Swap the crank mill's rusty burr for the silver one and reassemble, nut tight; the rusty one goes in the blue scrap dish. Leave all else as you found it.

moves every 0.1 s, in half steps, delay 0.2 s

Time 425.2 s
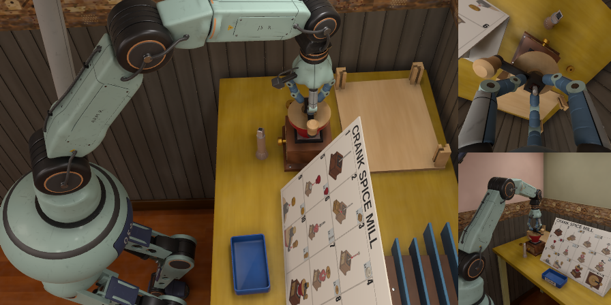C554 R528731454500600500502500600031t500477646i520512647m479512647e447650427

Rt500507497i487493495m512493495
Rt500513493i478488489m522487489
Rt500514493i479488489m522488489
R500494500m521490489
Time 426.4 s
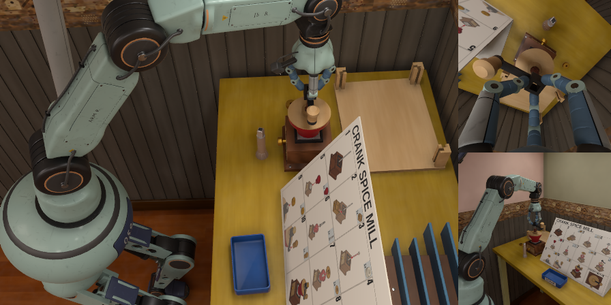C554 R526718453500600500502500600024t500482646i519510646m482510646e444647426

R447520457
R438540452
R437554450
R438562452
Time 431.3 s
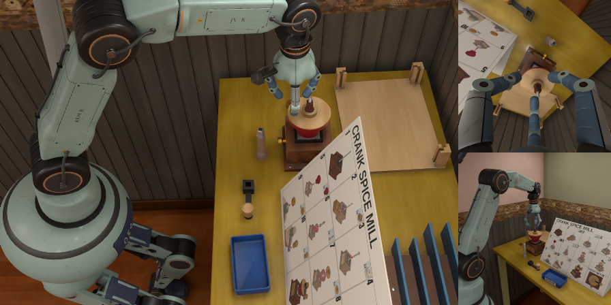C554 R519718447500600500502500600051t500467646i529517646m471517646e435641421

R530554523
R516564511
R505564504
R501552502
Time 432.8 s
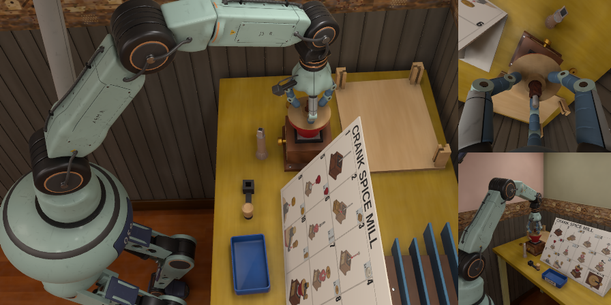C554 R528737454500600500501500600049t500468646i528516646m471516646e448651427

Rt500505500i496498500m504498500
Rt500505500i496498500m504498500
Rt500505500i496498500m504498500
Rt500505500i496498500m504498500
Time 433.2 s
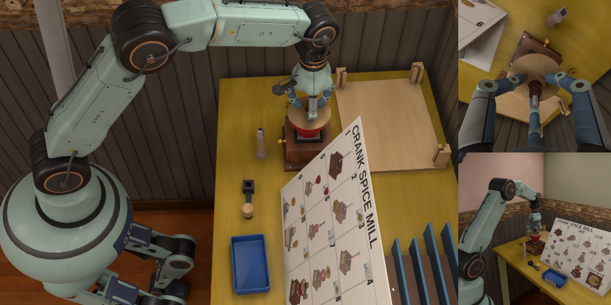C554 R528737454500600500501500600037t500475646i523514646m476514646e448651427

Rt500499500i500499500m504498500
Rt500501499i498499499m501499499
Rt500506498i492495497m507496497
Rt500512496i486492494m512493494
Rt500514494i483490492m516491492
R500494500
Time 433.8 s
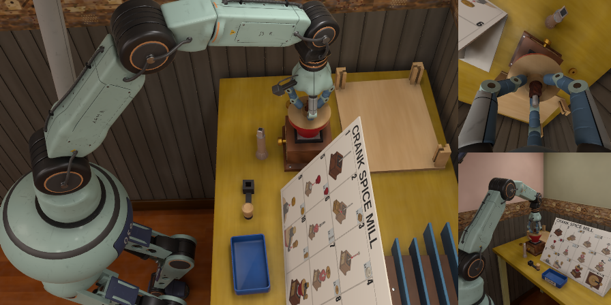C554 R528737454500600500501500600031t500478646i521512646m479512646e448651427

R500484500
R500472500t500512495
R500458500
R500450500
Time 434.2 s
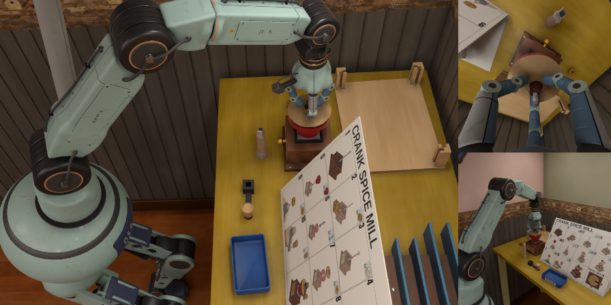C554 R528735454500600500502500600030t500479646i521513646m480512646e448650427

R500448500
R498448501
R497446502
R489452508
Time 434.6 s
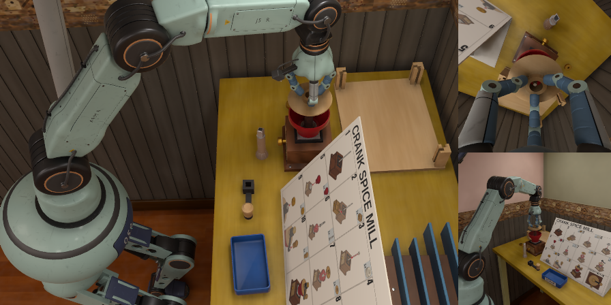C554 R527722454500600500502500600030t500479646i521513646m480512646e446648426

R474462522
R455484537
R439508549500498500500
R431532555
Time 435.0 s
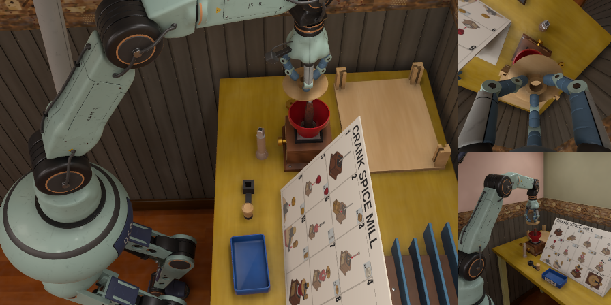C554 R522714459500600500502500600030t500479646i521513646m480512646e441645427

R431548555
R438560550
R442570546
R449578542
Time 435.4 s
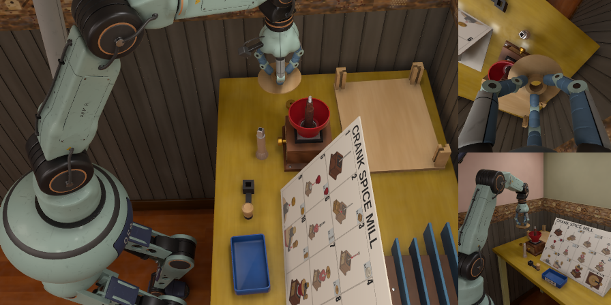C554 R509722469501600500501500600030t500479646i521513646m480512646e435641428

R455584537
R462588529
R468592524
R475592519
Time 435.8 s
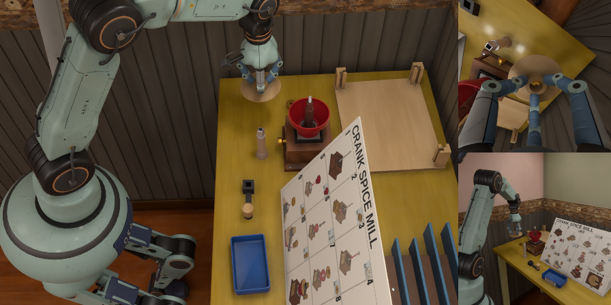C554 R497743479500600500501500600030t500479646i521513646m480511646e434642433

R483588513i484489492m516493493
R489580508
R495566504
R498550501
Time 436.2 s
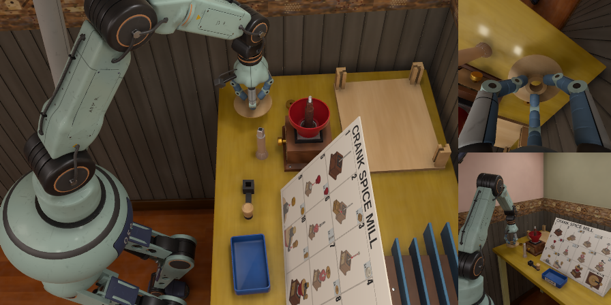C554 R493762483500600500501500600030t500479646i521512646m480512646e440647438

R500534500
R500522500
R500516500
R500510500
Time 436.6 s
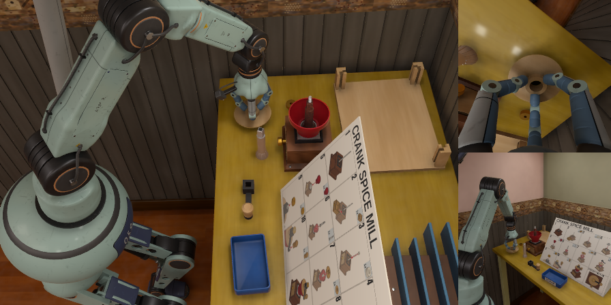C554 R493771483500600500500500600030t500479646i521512646m480512646e443650441

hold
hold
Rt500509496i487492494m511493495
Rt500503499i495497499m504498499
Rt500499500i501500500m499501500
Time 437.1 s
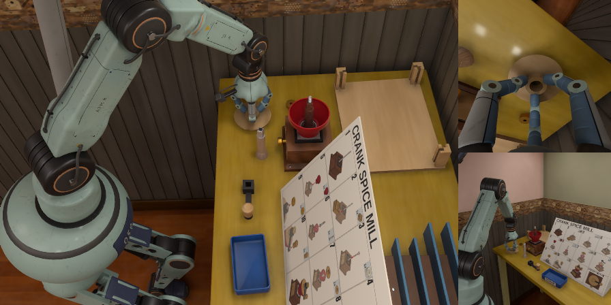C554 R493772483500600500500500600030t500479646i521512646m480512646e444651441

Rt500497500i503502500m498502500
Rt500495500i504502500m496503500
Rt500492500i506503500m494504500
Ri504502500m495502500
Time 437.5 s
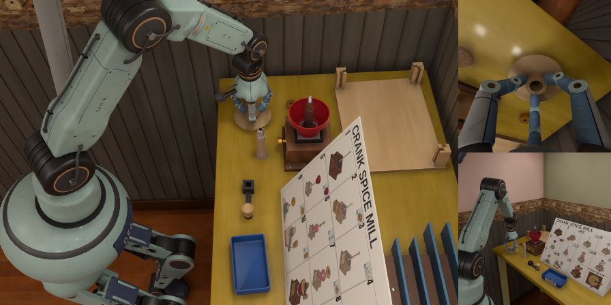C554 R493772483500600500500500600034t500476646i523513647m478513646e444651441

Ri502501500
R500498500
R500488500
R502474499
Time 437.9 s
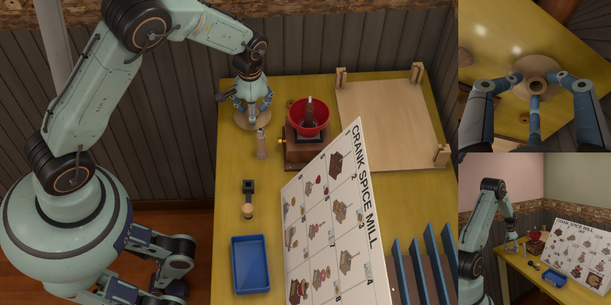C554 R493772483500600500500500600047t500469646i528516647m473516646e444651441

R508454494
R516434488
R529420478498502501500
R537412469498504501500
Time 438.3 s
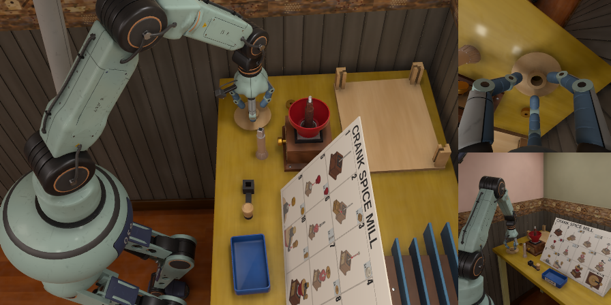C554 R494764482500600500500500600047t500468646i528516647m473516646e440647438

R542410466500504500500
R545414463500504500500
R551416461500506500500
R552418460500506500500
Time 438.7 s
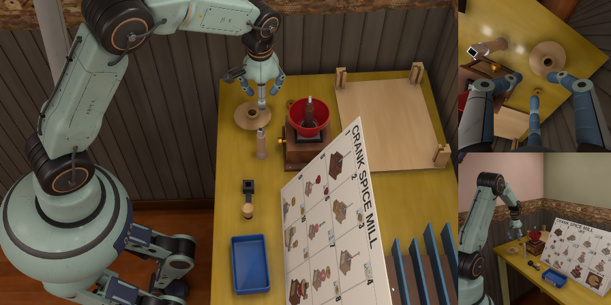C554 R502745475500600500503500600047t500468646i528516647m473516646e437643431

R554422456500504500500
R559428452498504501500
R559444452498504501500
R557464456500504500500
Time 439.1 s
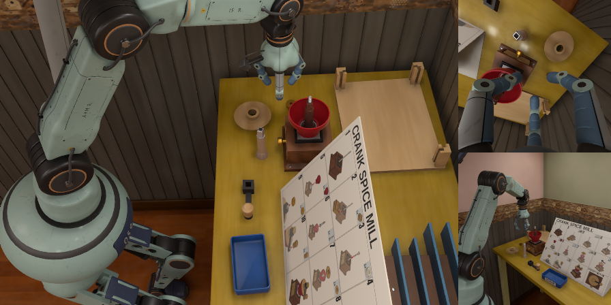C554 R514727465500600500507500600047t500468646i528516647m473516646e439644428

R549492462
R537522469499502498500
R523548480
R513566490499502498500
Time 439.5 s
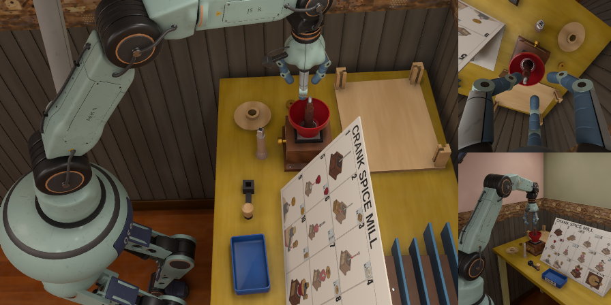C554 R525721456499600500509500600047t500468646i528516647m473516646e445648427

R505562496
R502548499
R500530500
R498518501
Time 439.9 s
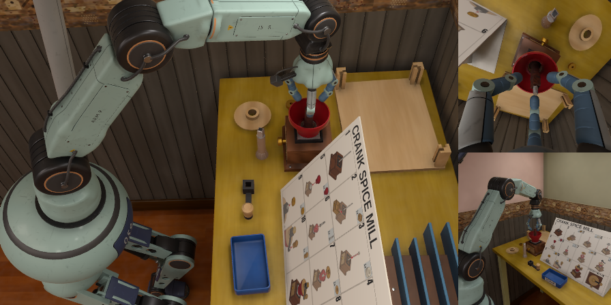C554 R528734454500600500511500599047t500468646i528516647m473516646e448651427

hold
R500502500
hold
hold
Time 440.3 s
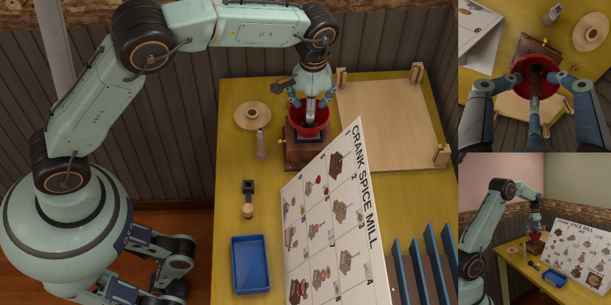C554 R528737454500600500511500599047t500468646i528516647m473516646e448651427

hold
Rt500504500i495498500m504498500
hold
Rt500504500i495497500
Rt500504500i495497500m504498500
Rt500504500i495497500m503498500
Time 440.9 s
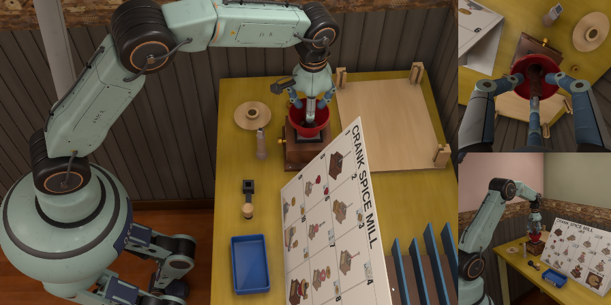C554 R528737454500600500511500599040t500472646i524514647m476514646e448651427

Rt500504500i495497500m503498500
Rt500504500i495497499m504498500
Rt500504500i495497499
Rt500504500i496497500m504498500
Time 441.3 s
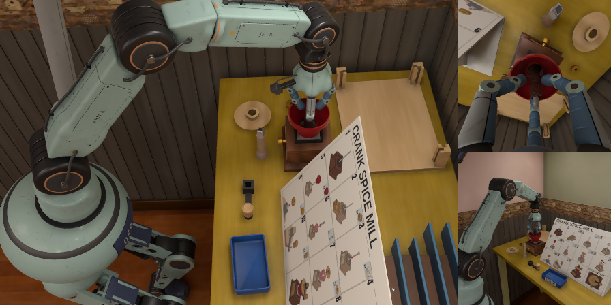C554 R528737454500600500511500599030t500477646i518511647m479512646e448651427

Rt500504500i496498500m504498500
Rt500504500i501501500m504498500
Rt500504500m504498500
Rt500504500i501501500m504497500
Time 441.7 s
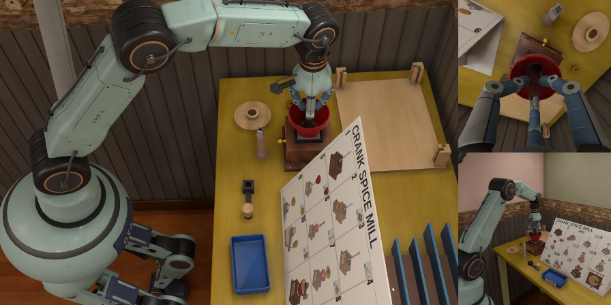C554 R528737454500600500511500599019t500482646i515509647m484510646e448651427

Rt500504500m504497500
Rt500502499i496497498m503498498
Rt500506497i490494496m508495495
Rt500510494i486492492m513492491
Rt500509496i489494495m511493494
R500494500t500508496i490495495m510494494
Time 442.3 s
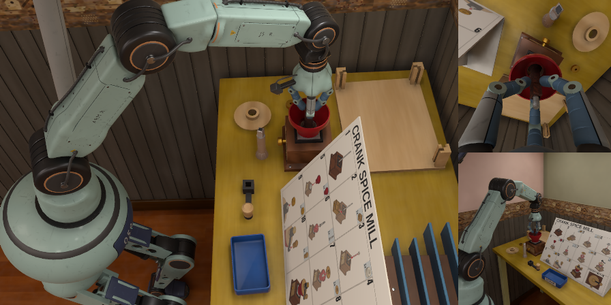C554 R528737454500600500511500599015t500485646i515508646m487508646e448651427

R500484500t500507496
R500468500
R500452500
R500444500t500509496i489494494m511492494
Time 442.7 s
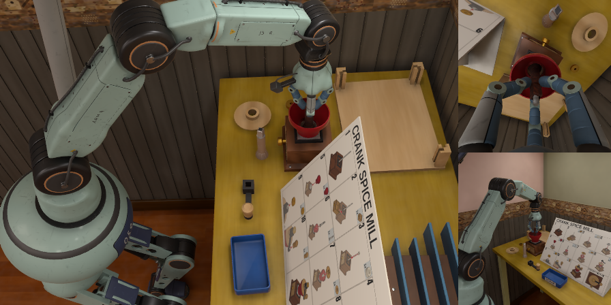C554 R528734454500600500511500599015t500485646i515508646m487508646e448650427

R500442500t500510495i487493493m513492492
R500442500t500511494i486492492m514491491
R500442500
R500442500
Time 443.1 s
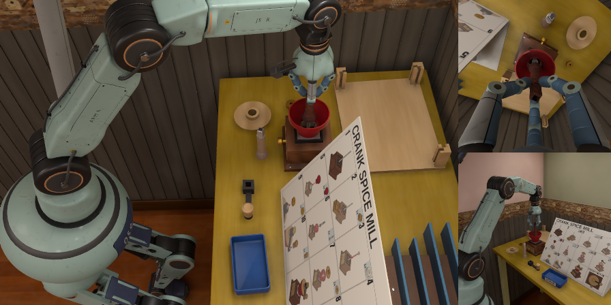C554 R528722454500600500511500599014t500486646i514508646m487507646e446648426

R500444500
R500444500
R500448500
R494458489
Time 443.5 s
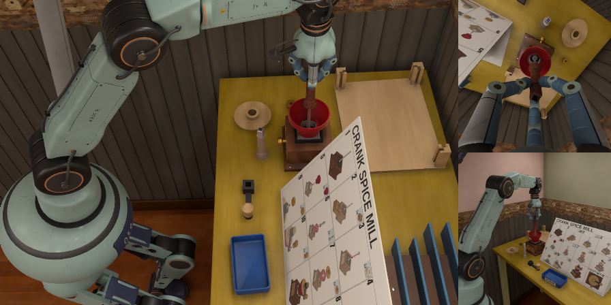C554 R528709454500600500511500599014t500486645i514508646m487507646e445648426

R489474473
R478492451500502500500
R468508431
R463520418500502500500
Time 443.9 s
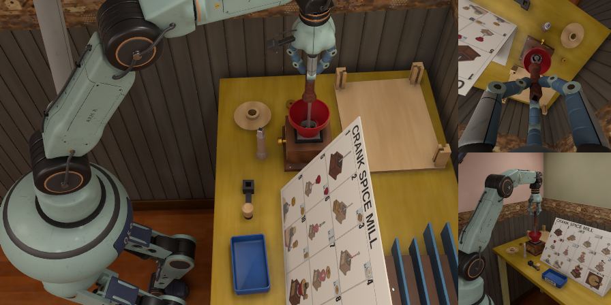C554 R526703450500600500511500599014t500486645i514508646m487507645e443647425

R462528413500504500500
R462534413
R461536412498504501500
R461538412
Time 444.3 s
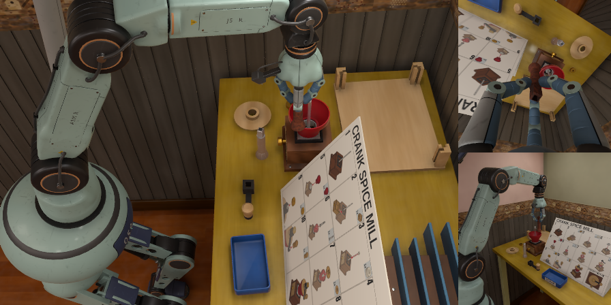C554 R516710429501600500513500599014t500486645i514508646m487507645e431638416

R460540415500504500500
R461540416500504500500
R463542415498504501500
R463544415498504501500
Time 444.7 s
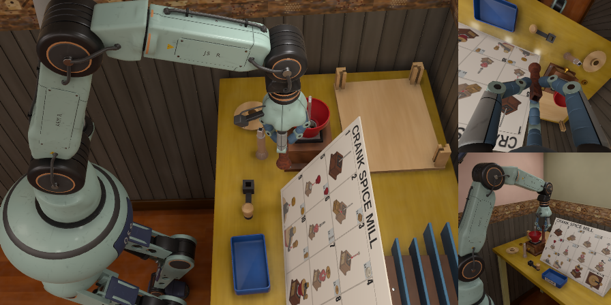C554 R507719410500600501516499599014t500486645i514508646m487507645e423634411

R463546418
R463548418500502500500
R463548418500504500500
R466548423497504500500
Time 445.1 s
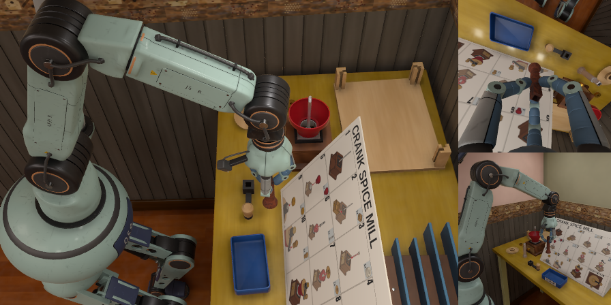C554 R500728394500600501518499598014t500486645i514508646m487507645e421634409

R471546432
R475542444498502501500
R480538457
R487528473
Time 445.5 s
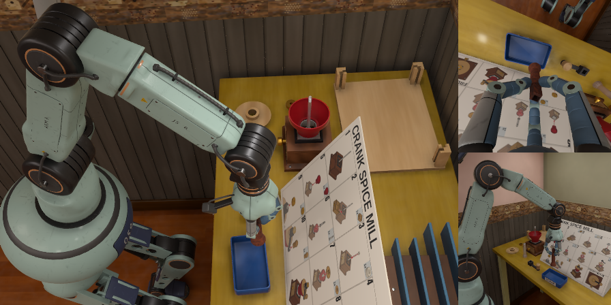C554 R493739378500600500520500598014t500486645i514508646m487507645e421634406

R493518488
R498510494
R499504498
hold
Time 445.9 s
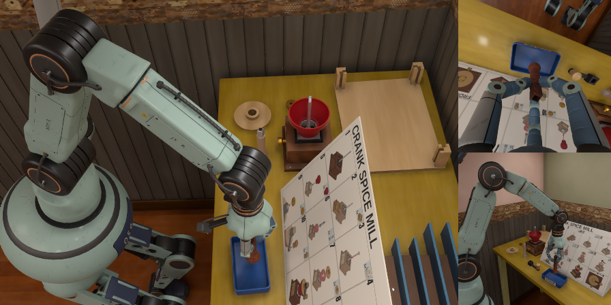C554 R490745372500600500521500598014t500486645i514508646m487507645e424635403

hold
hold
hold
R500508500
R500520500
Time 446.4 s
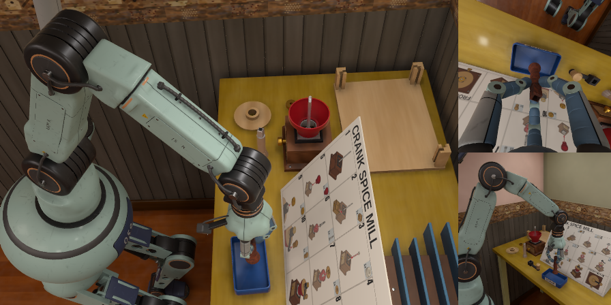C554 R490745372500600500521500598014t500486645i514508646m487507645e424635403

R500532500
R500538500
R500534500
R500524500
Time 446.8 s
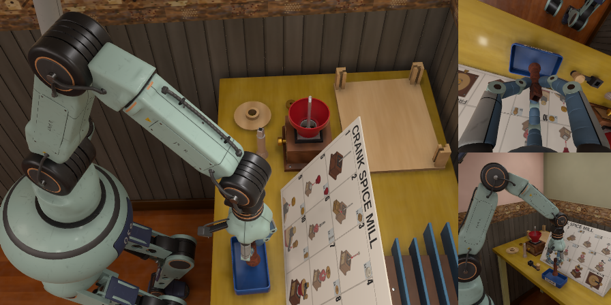C554 R490750372500600500521500598014t500486645i514508646m487507645e426636402

R500516500
R500510500
hold
hold
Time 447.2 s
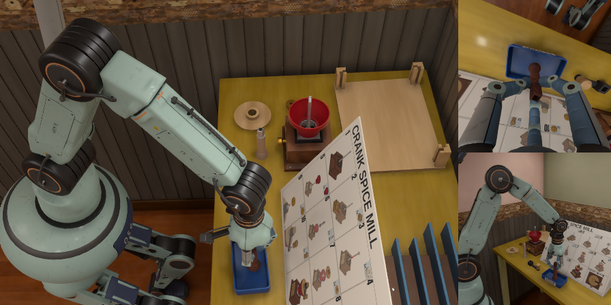C554 R490756372500600500521500598014t500486645i514508646m487507645e430638401

R500502500t499509496i490494495m511493494
Rt500503499i497498499m504497499
Rt500499500i501501500m499501500
Rt500497500i503502500m497502500
Rt500495500i504502500m496503500
Rt500489500i508505500m491505500
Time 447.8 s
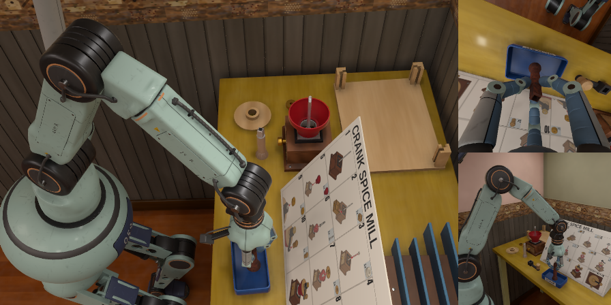C554 R490756372500600500521500598017t500484646i516509646m486508646e430638401

hold
Rt500495501i504503501m495503501
R499498498
R500490500
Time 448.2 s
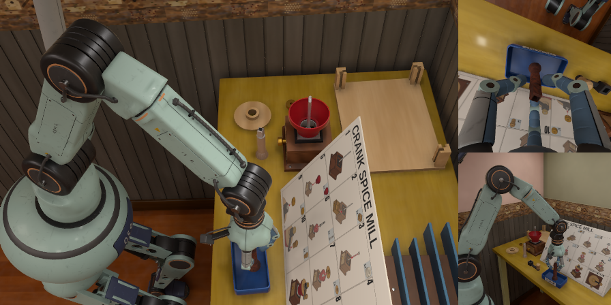C554 R490757372500600500521500598036t500474646i523513646m478512646e430638401

R500478500
R500460500t500499500
R500448500
R500452507
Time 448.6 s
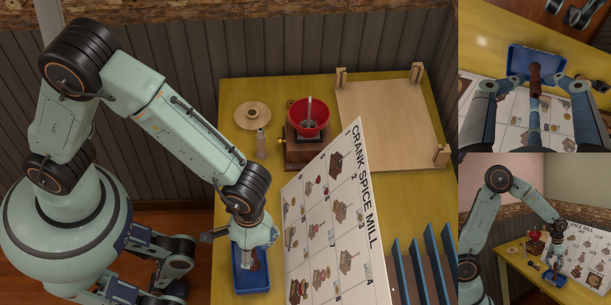C554 R490753372500600500521500598037t500474647i523514647m477513647e427637402

R502462516500496500500
R505470539500492500500
R506474564500488500500
R507478582500482500500
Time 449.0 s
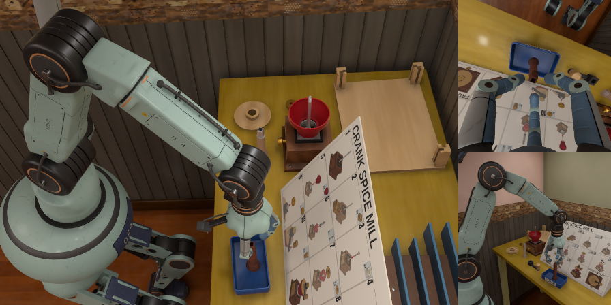C554 R490743375500600500519500598038t500473647i523514647m477513647e422634405

R508482592500480500500
R508486597503478500500
R510490598503474500500
R510494598501472502500
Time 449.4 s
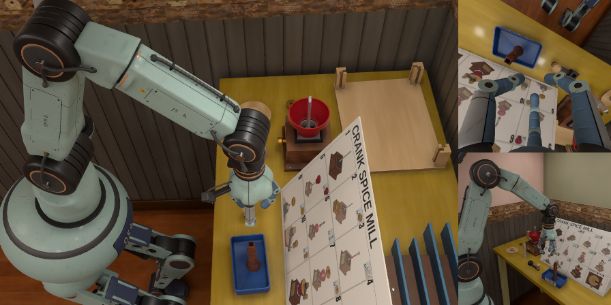C554 R492739394500600499505501600038t500473647i523514647m477513647e418633409

R511494600500472500500
R511496600502474499500
R508500600503474500500
R508504597503474500500
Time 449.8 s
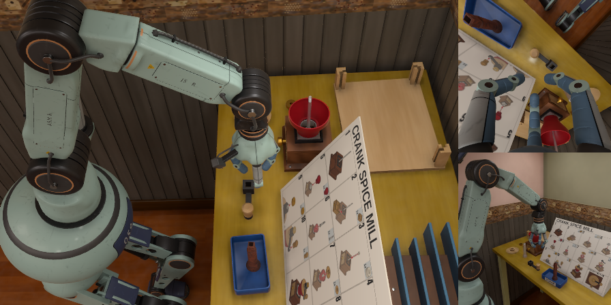C554 R495737416500600499485501599038t500473647i523514647m477513647e419633413

R510504596503478500500
R508508587503482500500
R508510577502484499500
R505514559502488499500
